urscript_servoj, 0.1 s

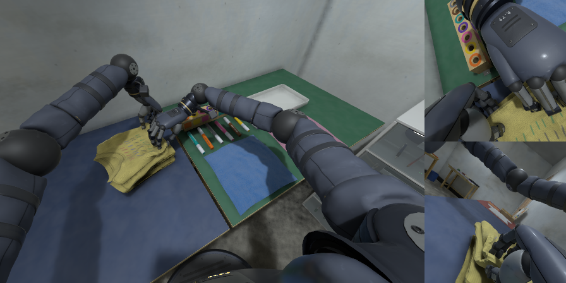R joints 70 20 -75 63 136 -74 -85, 529 33 89, -20 46 -87, -35 79 50, 18, tips 15 31 124, 21 63 126, 5 65 125, -14 67 123, -30 69 111. L joints 83 8 -74 47 79 -89 -29, 639 81 90, -20 45 -87, -35 80 49, 19, tips 15 -32 123, 21 -65 126, 4 -68 125, -13 -65 123, -30 -67 110. Torso joints 582. Base. Camera 125 -23 531, 63 -19 -76, -29 -96 0
servoj([1.2282, 0.3481, -1.3081, 1.0929, 2.3804, -1.2893, -1.4813]) # right
rq_move(208) # right
set_thumb([0.015, 0.031, 0.124]) # right
set_index([0.021, 0.063, 0.126]) # right
set_middle([0.005, 0.065, 0.125]) # right
set_ring([-0.014, 0.067, 0.123]) # right
set_little([-0.030, 0.069, 0.111]) # right
servoj([1.4445, 0.1421, -1.2991, 0.8163, 1.3734, -1.5567, -0.5075]) # left
rq_move(204) # left
set_thumb([0.015, -0.032, 0.123]) # left
set_index([0.021, -0.065, 0.126]) # left
set_middle([0.004, -0.068, 0.125]) # left
set_ring([-0.013, -0.065, 0.123]) # left
set_little([-0.030, -0.067, 0.110]) # left
set_torso([0.582])
set_base([0.000, 0.000, 0.0000])

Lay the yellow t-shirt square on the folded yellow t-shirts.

servoj([1.2327, 0.3462, -1.3112, 1.0915, 2.3772, -1.2911, -1.4728]) # right
rq_move(124) # right
set_thumb([0.015, 0.015, 0.124]) # right
set_index([0.021, 0.079, 0.125]) # right
set_middle([0.004, 0.076, 0.125]) # right
set_ring([-0.012, 0.074, 0.122]) # right
set_little([-0.028, 0.076, 0.110]) # right
servoj([1.4460, 0.1416, -1.2988, 0.8154, 1.3735, -1.5585, -0.5074]) # left
rq_move(124) # left
set_thumb([0.015, -0.015, 0.124]) # left
set_index([0.021, -0.079, 0.125]) # left
set_middle([0.004, -0.076, 0.125]) # left
set_ring([-0.012, -0.075, 0.122]) # left
set_little([-0.028, -0.077, 0.109]) # left
set_base([0.000, 0.000, 0.0002])
